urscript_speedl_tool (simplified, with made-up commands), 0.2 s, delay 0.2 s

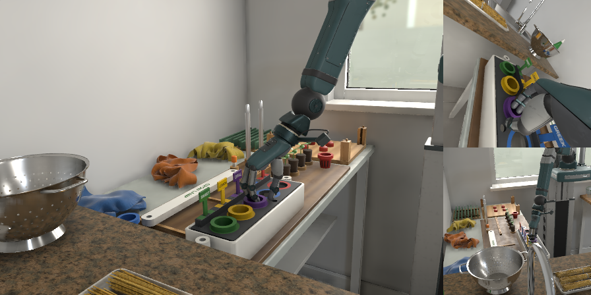R 84 330 784, -3 100 3, -96 -2 -29, 21, tips 15 28 125, 21 65 126, 4 65 125. Base. Camera 427, -1 26 97, 100 4 0

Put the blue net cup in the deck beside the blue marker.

speedl(in_tool([-0.018, 0.009, -0.171, 0.00, 0.00, 0.02]), a=5)
rq_move(198)
set_thumb([0.000, 0.000, 0.000])
set_index([0.000, 0.000, 0.000])
set_middle([0.000, 0.000, 0.000])
set_base([0.000, 0.000, 0.00])
